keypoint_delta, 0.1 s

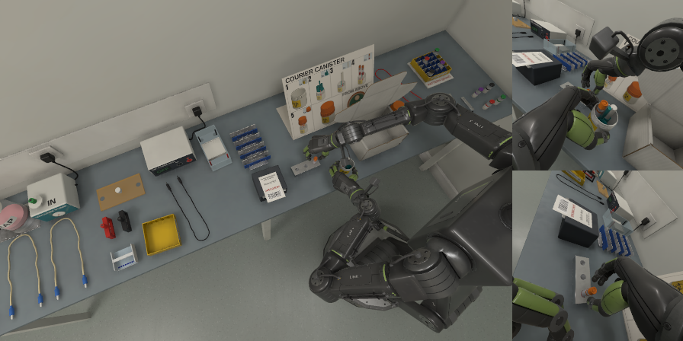R 201 1110 507, 1 100 1, -99 1 11, 30, tips 15 24 124, 24 69 125, 6 69 125, -10 40 66, -22 39 59. L 313 1075 444, 31 52 80, 94 -3 -35, 48, tips 15 -16 124, 24 -78 125, 6 -78 125, -10 -43 56, -22 -42 51. Base. Camera 1183, -4 93 38, 100 4 0

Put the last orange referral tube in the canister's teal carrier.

R500508500505500500496500501t500500500i500500500m500500500r500500500l500500500 L500500500486500505514499495t504460487i498522496m499520495r500500500l500500500 B500500500
